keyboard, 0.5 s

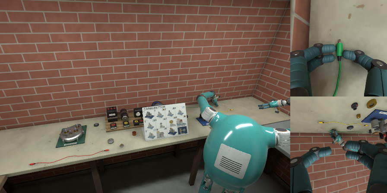R 1105 729 1220, -46 59 66, -84 -5 -54, 26, tips 0 -22 129, 12 21 130, -12 21 130. L 916 964 1649, 50 81 31, 19 25 -95, 13, tips 0 16 129, 12 -14 130, -12 -15 130. Base. Camera 971, 0 46 89, 100 -1 0

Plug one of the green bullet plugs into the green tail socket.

L> x8 thumb 0 -1 -1 index 0 1 0 middle 0 2 0
